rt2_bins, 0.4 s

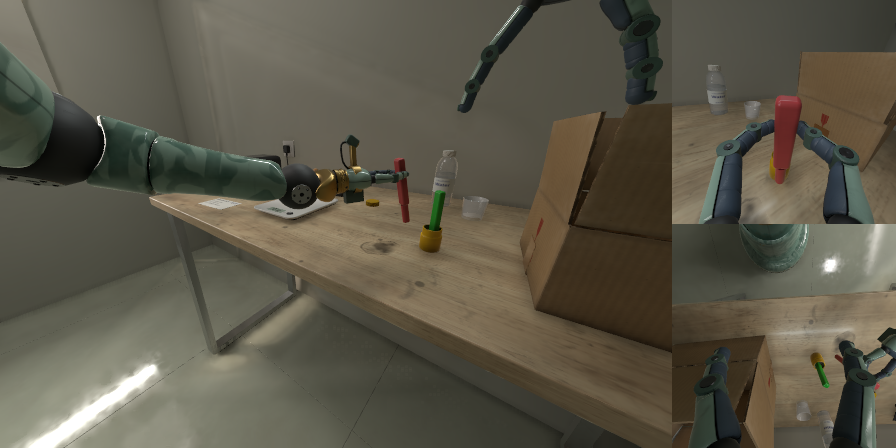R 355 47 1065, 0 0 -100, 0 100 0, 83, tips 0 -50 96, 0 49 97. L 482 200 975, 82 -57 6, -58 -81 6, 12, tips 0 13 96, 0 -10 96. Camera 109 57 1039, 75 55 -37, 59 -80 0

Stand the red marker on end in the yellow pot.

0 128 128 128 128 128 128 0 128 128 128 128 128 128 139 115 121 121 110 124 255 128 128 128 128 128 128
